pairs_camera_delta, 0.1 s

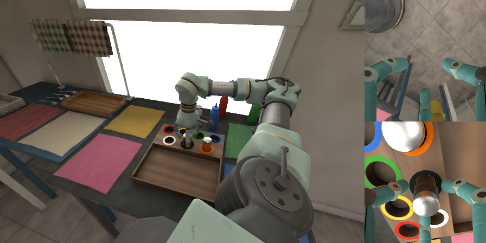R 22 72 645, 0 79 61, -87 30 -39, 55, tips 0 -36 146, 31 18 147, -31 18 146. L -497 322 117, 0 79 61, -57 50 -65, 58, tips 0 37 146, 32 -19 147, -32 -19 147. Base. Head -55 38. Camera 525, 0 -79 -62

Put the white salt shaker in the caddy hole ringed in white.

R: position x=+1 y=-3 z=-2 grip=+3 thumb thumb_x=+0 thumb_y=-2 thumb_z=+0 index index_x=+2 index_y=+1 index_z=+0 middle middle_x=-2 middle_y=+1 middle_z=+0 | L: position x=+0 y=+0 z=+0 grip=-1 thumb thumb_x=+0 thumb_y=+0 thumb_z=+0 index index_x=+0 index_y=+0 index_z=+0 middle middle_x=+0 middle_y=+0 middle_z=+0 | base forward=+0 left=+0 turn_left=+0.0
